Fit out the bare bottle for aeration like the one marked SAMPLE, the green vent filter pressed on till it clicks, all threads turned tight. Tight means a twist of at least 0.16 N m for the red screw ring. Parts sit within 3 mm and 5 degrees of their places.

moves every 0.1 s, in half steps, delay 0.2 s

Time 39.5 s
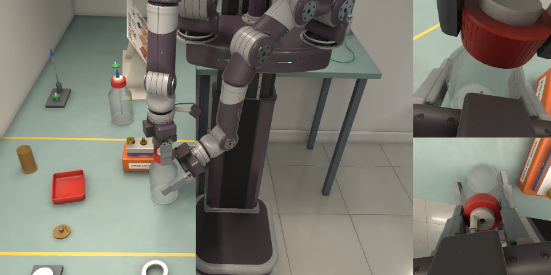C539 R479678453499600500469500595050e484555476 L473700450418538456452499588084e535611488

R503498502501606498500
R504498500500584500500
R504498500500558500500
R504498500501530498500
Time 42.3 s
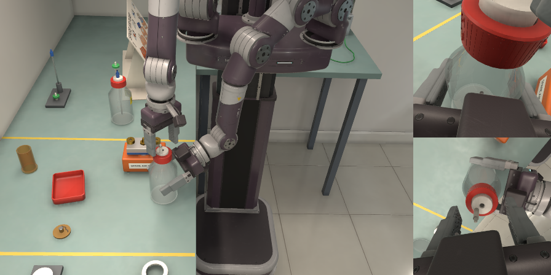C539 R479667453500600499570501571066e486546483 L473700450419538456452500588084e534611488

R434472584501484503466
R433484586502482504500
R431488585501482505500
R432490588501482505500
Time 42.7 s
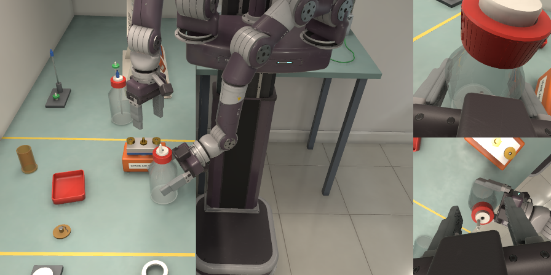C539 R466656467499600499562502578049e480537496 L473700450419538456452500588084e534611488

R432492588501482505500
R432494588501482505500
R430494587501482505500
R430496587503482506500
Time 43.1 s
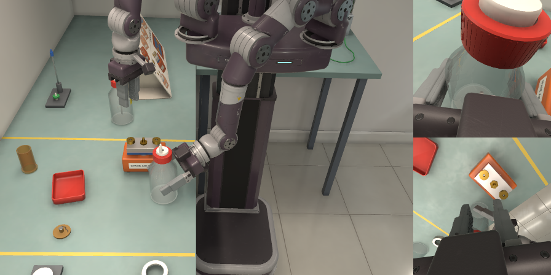C539 R450655485496600498551504586032e472534508 L473700450419538456452500588084e534611488

R429498588503482506500
R430498587502482504500
R431498589502482504500
R429500588503482506500
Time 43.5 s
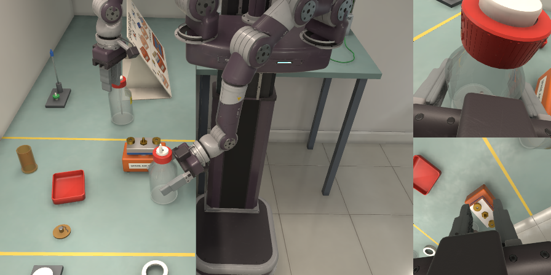C539 R434654504493600498539505592032e464533518 L473700450419538456452500588084e535611488

R429500588503482506500
R431502589504482505500
R431504589504482505500
R430504587503482506500
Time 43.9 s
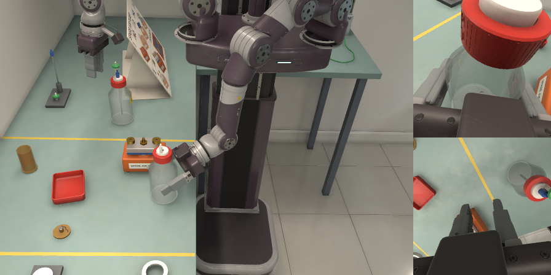C539 R416654525490599497524505597032e454537532 L473700450419538456452500588084e535611488

R430504587503484506500
R431504589504484505500
R429506588504482505500
R430508587503482506500
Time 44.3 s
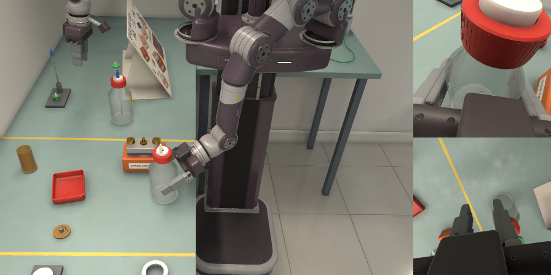C539 R402655541488599497512505599032e448541540 L473700451419538456452500588084e535611488

R430508587503482506500
R430508587504482505500
R430512587504484505500
R431516585503484506500
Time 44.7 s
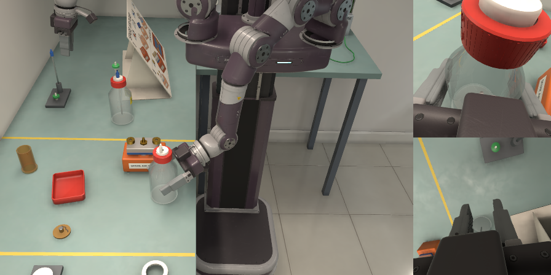C539 R386657559485599496498504600032e441549550 L473700451419538456452500588084e535611488

R437518579503484506500
R454516561504488505500
R471516539502492504500
R486512520
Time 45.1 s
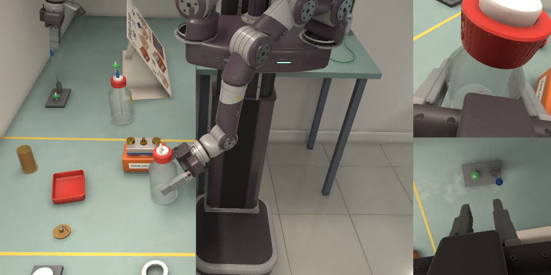C539 R370660577483598496486502599032e433563560 L473700451419538456452500588084e535611488

hold
hold
hold
hold
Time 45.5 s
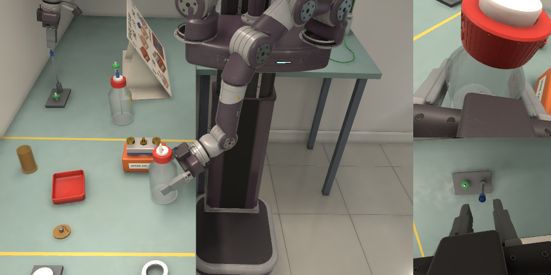C539 R366663583482598496482501598032e431569563 L473700451419538456452500588084e535611488

hold
R501498498
hold
hold
R503508499
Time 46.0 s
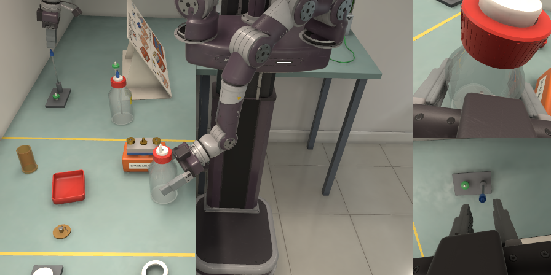C539 R365663582482598496482500598032e431569563 L473700451419538456452500588084e535611488

R503520499
R502532501
R502540501502500501500
R502536501
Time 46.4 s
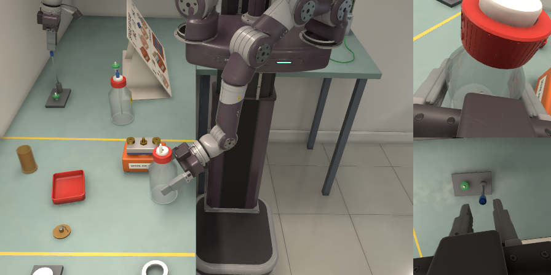C539 R365668582482598496482501598032e430572563 L473700451419538456452500588084e535611488

R503524499
R503510499
hold
hold
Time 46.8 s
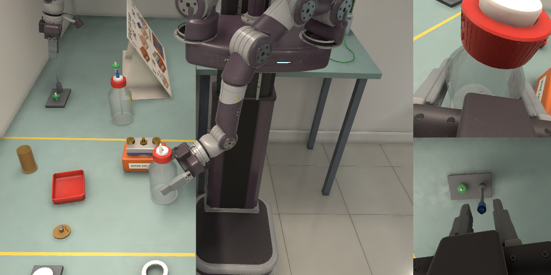C539 R365674582481598497482500598032e429576564 L473700451419538456452500588084e535611488

R503498499500500500468
R503498499
hold
hold
R503490499
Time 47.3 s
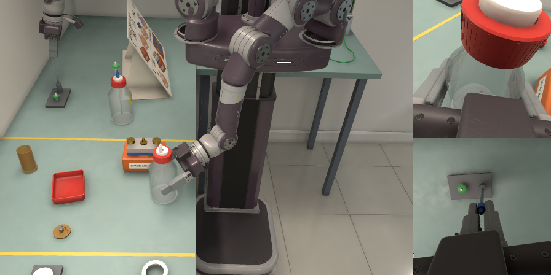C539 R365674582481598497482500598010e429576564 L473700451419538456452500588084e535611488

R503474499
R503450499
R503424499
R512406491500496500500
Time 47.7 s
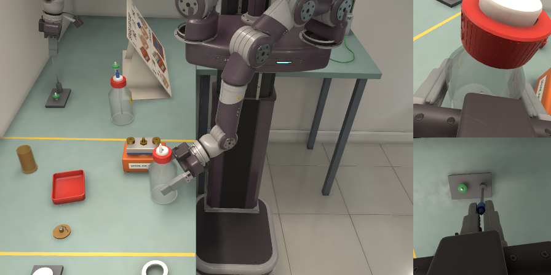C539 R365671582481598497482500598010e429574563 L473700451419538456452500588084e535611488

R525402477500494500500
R537410459499490497500
R551422444499486497500
R560436431499482497500
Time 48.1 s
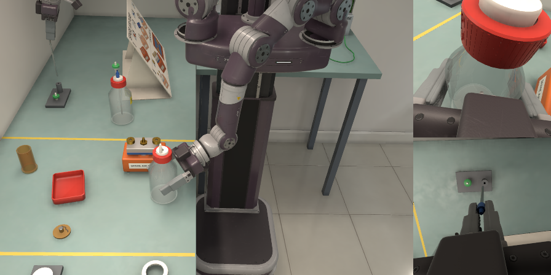C539 R367653580481598497480499598010e434560561 L473700451419538456452500588084e535611488

R565444426499480497500
R569454424500480496500
R570460422500480496500
R571464421499480497500
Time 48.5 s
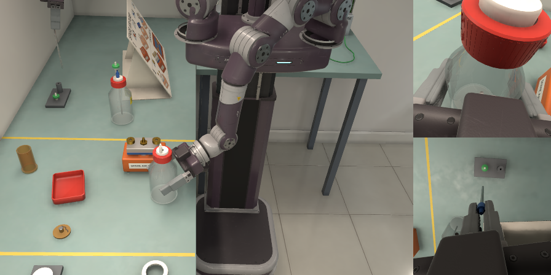C539 R380638566482598495468499595010e446543552 L473700451419538456452500588084e535611488

R572468422499480497500
R573472420499478497500
R574474418499478497500
R574478418498478496500
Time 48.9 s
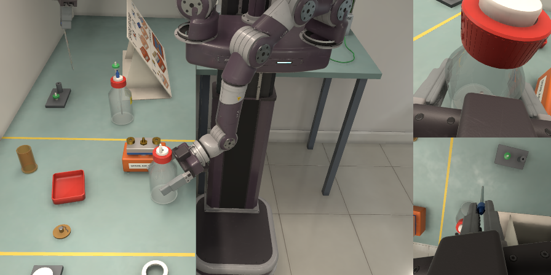C539 R395631549484598494455498589010e459532543 L473700451419538456452500588084e535612488

R574480418498478496500
R572480419499478497500
R573482420498478499500
R573484420498478499500
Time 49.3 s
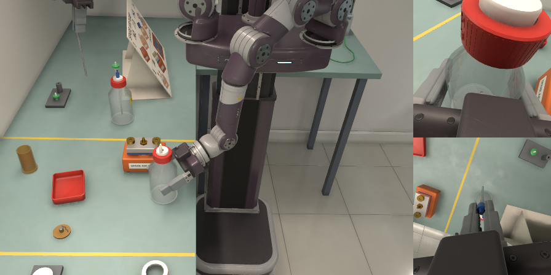C539 R411626531486599491441499580010e473525535 L473700450419538456452500588084e535612488

R573486420498478496500e545482489 Le498500499
R573486420497478498500
R573488417497478498500
R574490418497478498500
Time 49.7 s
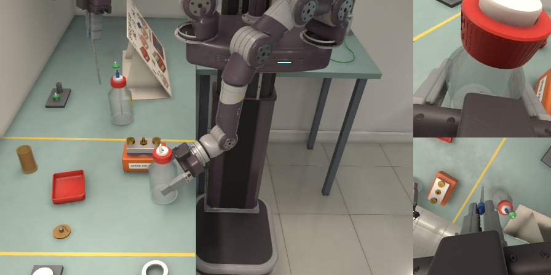C539 R427623514488599490428499570010e486522532 L473700450419538456452500588084e534611488

R574490418498478499500
R574492418498478499500
R573494420497478498500
R574494418497478498500
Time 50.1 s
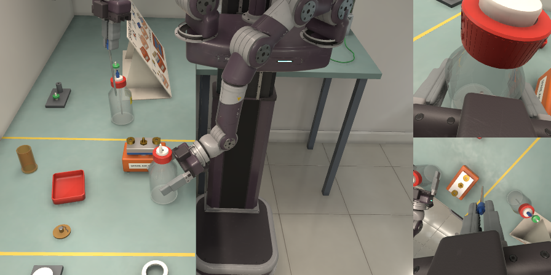C539 R443620496490599488418499557010e494520532 L473700450419538456452500588084e534611488

R574496418497478498500
R574498418497478498500
R574502418496478500500
R573504420496480500500
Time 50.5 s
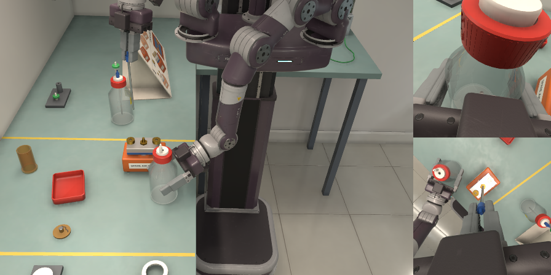C539 R459620478492599486410499543010e495520531 L473700450419538456452500588084e534611488

R571508423497480498500
R559510437497482498500
R540512458497488498500
R523510481498494499500
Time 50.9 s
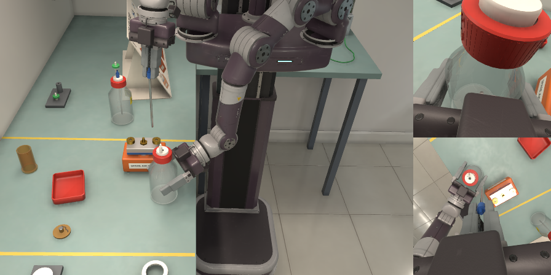C539 R474621461494598483404499529010e494521522 L473700450419538456452500588084e534611488

hold
hold
hold
hold
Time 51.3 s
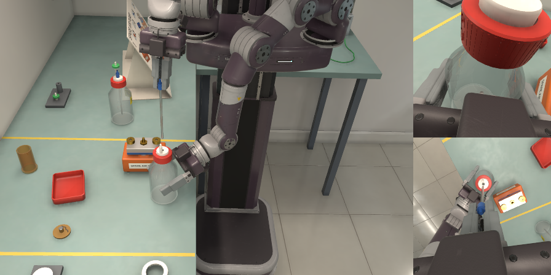C539 R479623454495598482403500523010e494522517 L473700450419538456452500588084e534611488

hold
R502498504
hold
R502498504
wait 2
R502512504
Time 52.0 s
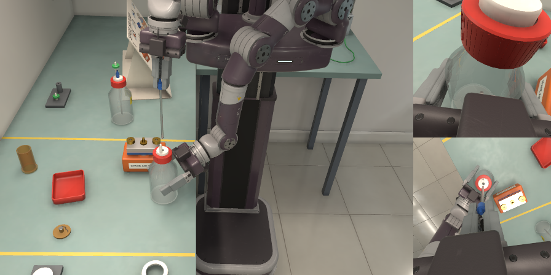C539 R479623455496598482403500523010e494522517 L473700450419538456452500588084e534611488

R502524504
R502532504
R502534504
R503528502
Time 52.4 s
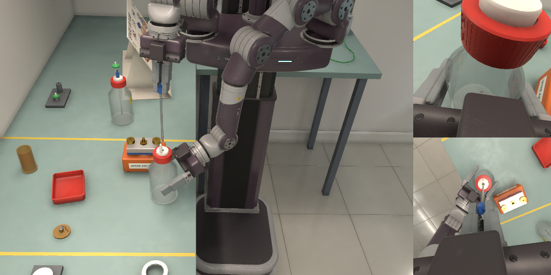C539 R479627455496598482403500523010e494523516 L473700450419538456452500588084e534611488

R503518502
R502514504
R502514504
hold
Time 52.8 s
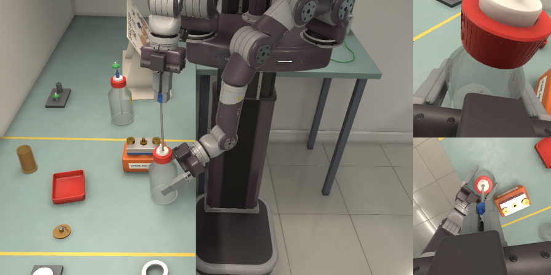C539 R479633455495598482403500524010e493525511 L473700450419538456452500588084e534611488

R503500502
hold
hold
R502512504
R502528504
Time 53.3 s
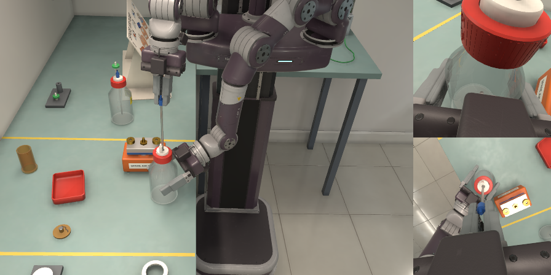C539 R480635455495598482403500524010e492526510 L473700450419538456452500588084e534611488

R503550502
R503570502
R503578502
R502580504498500499500
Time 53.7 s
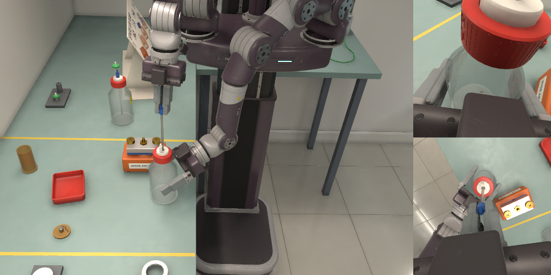C539 R480646455495598482403500524010e490531501 L473700450419538456452500588084e534611488

R502578504
R502572504
R505554503
R505538503
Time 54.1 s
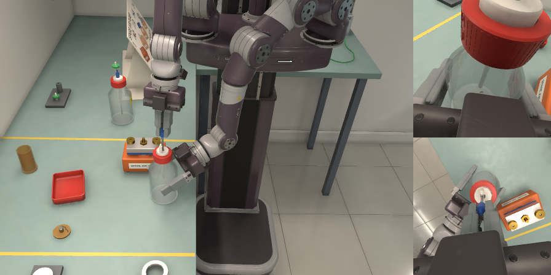C539 R479664455496598482403500524010e487542489 L473700450419538456452500588084e534611488

R504528505
R505522503
R505510503
Re506514529
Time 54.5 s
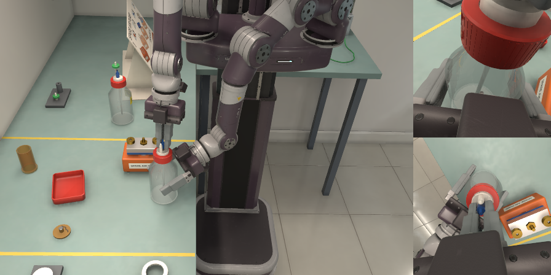C539 R479671455496598482403500524010e486547485 L473700450419538456452500588084e534611488

Re507512532
Re507512532
hold
hold
R503500502500500500514
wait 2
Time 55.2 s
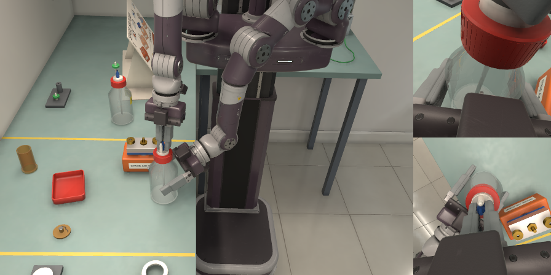C539 R479672455496598481403500524010e486548484 L473700450419538456452500588084e534611488

hold
R503494502
R502482501
R501464503
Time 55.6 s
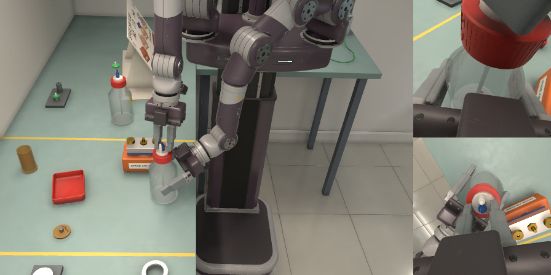C539 R480672455496598481403500524024e486548484 L473700450419538456452500588084e534611488

R496440507
R486422517502500501500
R462434543504500500500
R439458567
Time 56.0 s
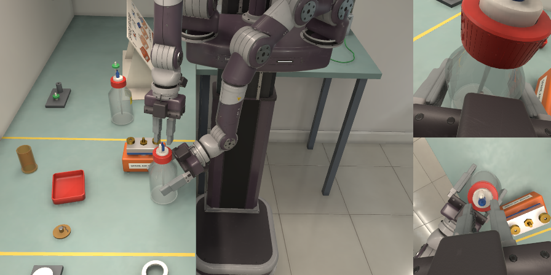C539 R479664455496598481403500524024e487542489 L473700450419538456452500588084e534611488

R429476577504500498500
R424488581505500499520
R423498583
R426504582506500501500
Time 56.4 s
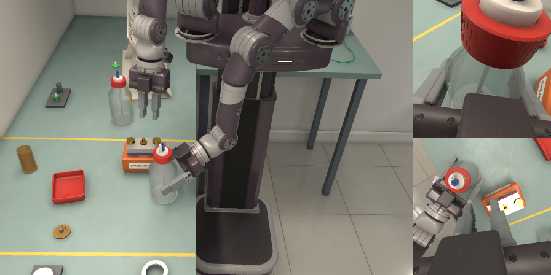C539 R465653469497599483403501523024e481534507 L473700450419538456452500588084e534611488

R425506584
R426508582506502501500
R426510582506502501500
R426514582504500500500
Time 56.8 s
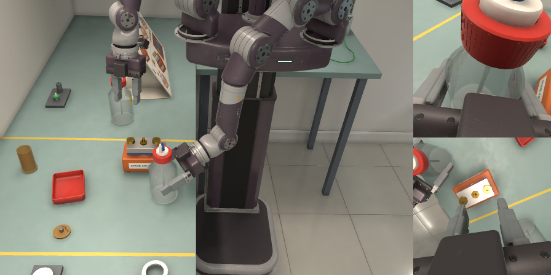C539 R449654484498599486403501523044e475535514 L473700450419538456452500588084e534611488

R426516582504500500500
R426518582506500501500
R427520580506500501500
R428520578506502501500
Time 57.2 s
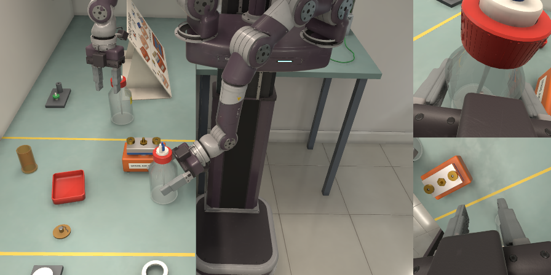C539 R430657504499599488403501523044e462540523 L473700450419538456452500588084e534611488

R427522580506502501500
R427524580
R427526580506500501500
R428528578
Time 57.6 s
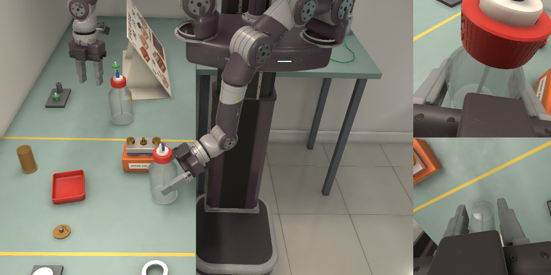C539 R415661518499600491403501524044e453545529 L473700450419538456452500588084e534611488

R426532577504500500500
R429534577504500500500
R429538577506502501500
R430540575
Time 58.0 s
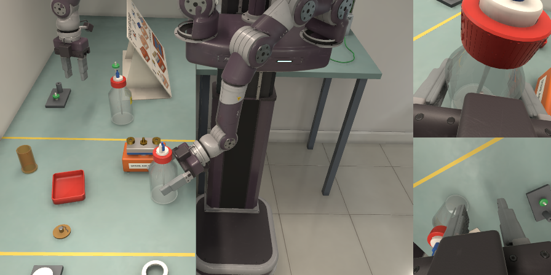C539 R398668535500600494403501524044e441555537 L473700451419538456452500588084e534611488

R433544573503500502500
R434550571504500500500
R435558569506500501500
R437564566
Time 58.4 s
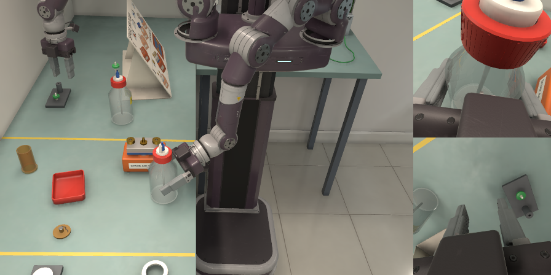C539 R382676551500600496403501524044e431570546 L473700451419538456452500588084e534611488

R448572555503500502500
R462576543
R481562526
R494544510
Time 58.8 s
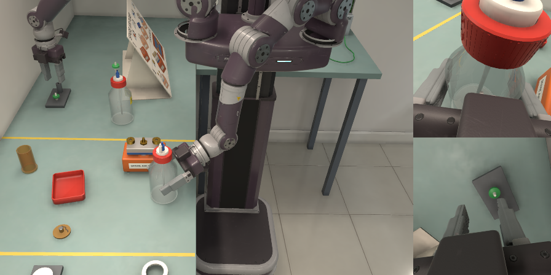C539 R368691564501600499403502524044e424593553 L473700451419538456452500588084e534611488

R498522503e498526499
hold
hold
hold
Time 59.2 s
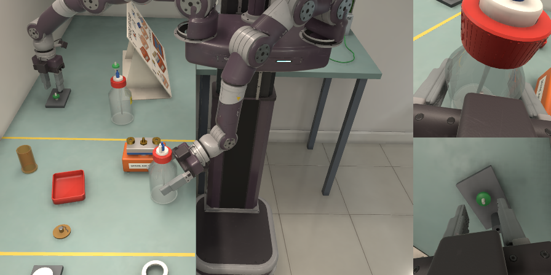C539 R365701568501600499403501524044e423606554 L473700451419538456452500588084e534611488

hold
hold
R504498498
hold
hold
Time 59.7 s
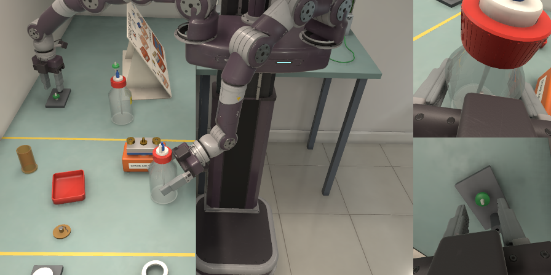C539 R365701568500600500403500524044e422606554 L473700451419538456452500588084e534611488

hold
R504506500
R504518500502500501500
R502530501
R502536501
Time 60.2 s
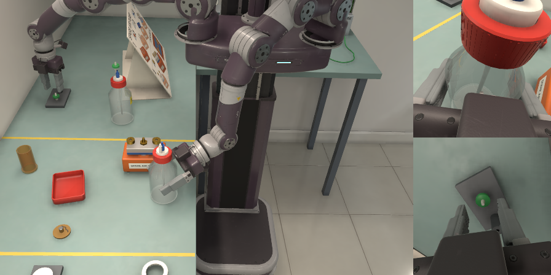C539 R365702568500600500403501524044e422608554 L473700451419538456452500588084e534611488

R502532501
R503522499e503532499 Le501500503
R504510500
hold
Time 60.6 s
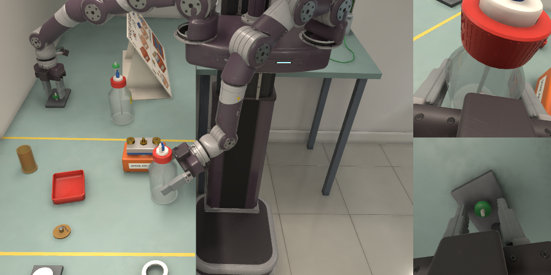C539 R365710568500600500403500524044e423617554 L473700451419538456452500588084e535611488

hold
hold
R503496499500500500460
R503496499500500500460
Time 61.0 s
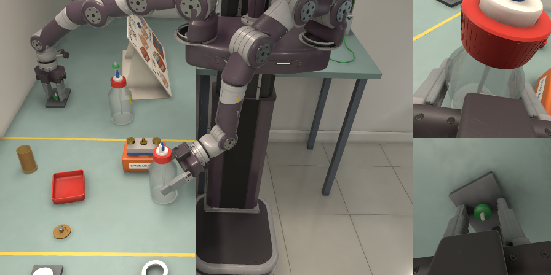C539 R365711568500600500403500524044e423617554 L473700451419538456452500588084e535611488

R505498499500500500470
hold
R504490500
R504474500
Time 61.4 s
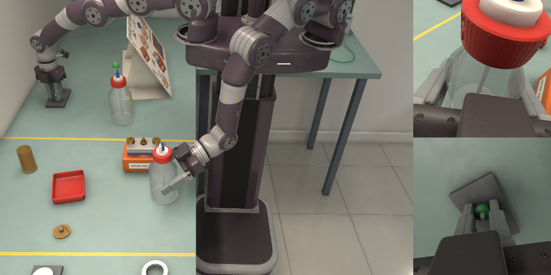C539 R365711568500600500403500524023e423617554 L473700451419538456452500588084e535611488

R507450495
R514422487
R526406475
R541406461
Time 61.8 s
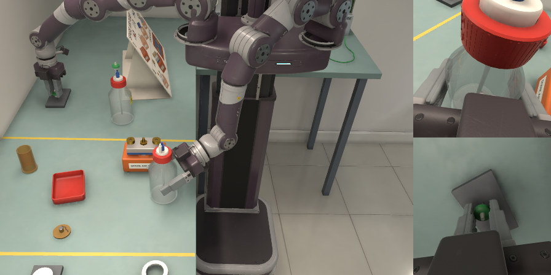C539 R365706568500600500403500524023e422610554 L473700451419538456452500588084e535611488

R551416451
R559422441
R563432434
R567440430
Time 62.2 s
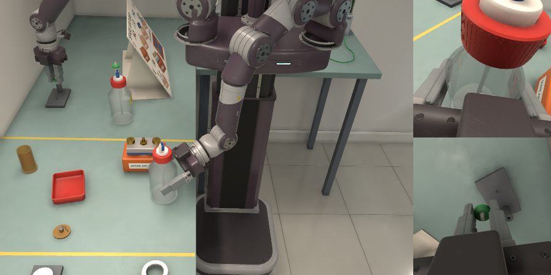C539 R373686560499600501403499524023e425583550 L473700451419538456452500588084e535611488

R568448428
R571452428
R572456426
R572462426
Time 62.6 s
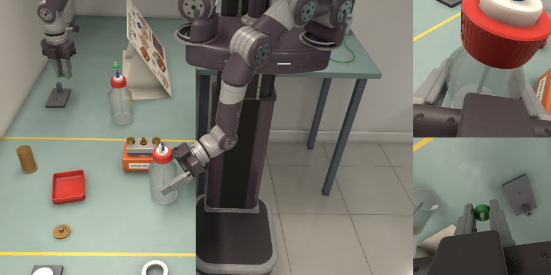C539 R387673545499600501403499524023e433563541 L473700451419537456452500588084e535612488

R573466424
R574468423498502499500
R576470424
R576472424
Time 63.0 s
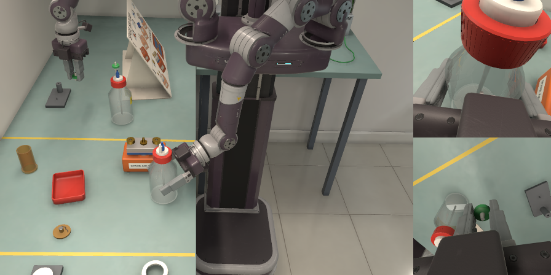C539 R403665529499600501403499524023e443551531 L473700450419537456452500588084e535612488

R574476423
R577478422
R574478423
R574480423
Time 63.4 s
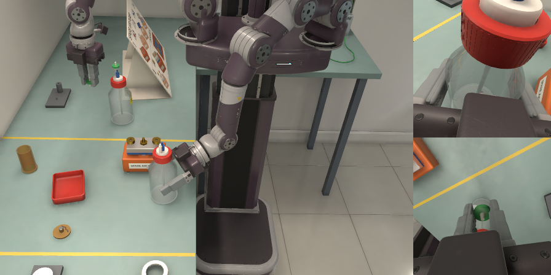C539 R419659512499600501403499525023e455543522 L473700450419538456452500588084e535612488

R577484422
R577484422
R577486422
R577488422
